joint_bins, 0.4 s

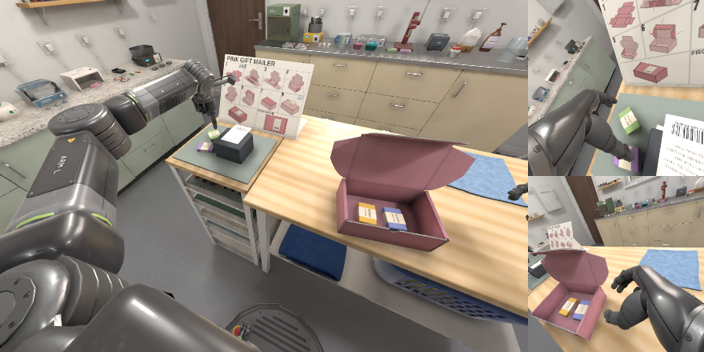R joints 68 71 -58 72 135 -65 -4, 521 -379 1012, -13 78 -61, 99 17 0, 42, tips 15 18 124, 24 75 126, 6 75 125, -10 40 66, -21 39 60. L joints 95 53 -89 63 58 -71 58, 628 509 968, 0 1 -100, -72 -70 -1, 96, tips 15 9 124, 24 -102 125, 6 -102 125, -10 -40 66, -21 -40 59. Torso joints 266. Base. Head 24 44. Camera 98 33 1355, 61 29 -74, 41 -91 -3

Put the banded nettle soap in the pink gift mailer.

128 129 128 129 128 128 128 113 128 128 128 128 128 128 128 128 128 128 128 128 128 128 128 128 113 130 87 132 131 117 255 128 128 128 128 128 128 128 128 128 128 128 128 128 128 128 128 128 128 128 128 128
